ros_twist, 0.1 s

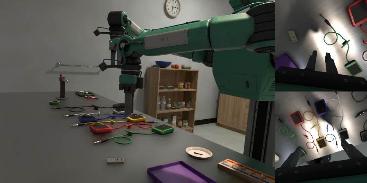R 665 -197 269, 0 0 -100, 0 -100 0, 110. L 688 111 125, -1 1 -100, -50 -87 0, 24. Camera 898 759 277, -34 -93 -13, -94 34 5

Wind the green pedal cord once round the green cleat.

right_twist: {linear: {x: 0.000, y: -0.003, z: -0.001}, angular: {x: 0.00, y: 0.00, z: 0.00}}
right_gripper: {position: 0.110}
left_twist: {linear: {x: 0.020, y: -0.058, z: -0.101}, angular: {x: 0.07, y: 0.00, z: -0.18}}
left_gripper: {position: 0.024}
